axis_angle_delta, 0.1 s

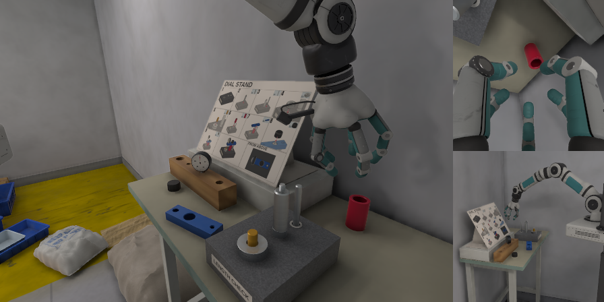R 816 -22 174, 35 -1 -94, 94 1 35, 62, tips 0 -39 147, 38 -12 146, 23 31 146, -23 32 146, -38 -12 147. Camera 470 -358 342, 26 91 -32, 96 -29 -2

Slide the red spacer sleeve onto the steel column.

position: 4.0 0.7 -3.1; rotation: -0.33 0.05 0.94 8.4; gripper: 6.2; thumb: 0.0 0.1 0.0; index: 0.0 0.0 0.0; middle: 0.0 0.0 0.0; ring: 0.0 0.0 0.0; little: 0.0 0.0 0.0
